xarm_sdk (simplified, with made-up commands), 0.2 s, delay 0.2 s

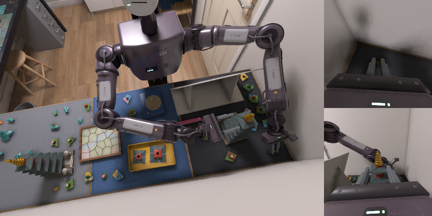R 512 253 238, -4 100 0, 100 4 0, 50. L 666 488 19, 66 6 -75, 10 -99 0, 14. Base. Camera 648 -43 897, -39 2 -92, 23 97 -8
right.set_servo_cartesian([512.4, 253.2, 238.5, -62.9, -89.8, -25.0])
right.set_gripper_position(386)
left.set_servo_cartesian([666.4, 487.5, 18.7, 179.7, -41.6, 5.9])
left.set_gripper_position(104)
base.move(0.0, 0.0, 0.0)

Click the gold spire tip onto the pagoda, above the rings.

right.set_servo_cartesian([512.3, 253.2, 238.5, -57.8, -89.8, -30.1])
left.set_servo_cartesian([660.3, 485.1, 56.8, 179.8, -41.7, 5.8])
left.set_gripper_position(2)
base.move(-0.1, -0.1, 0.0)
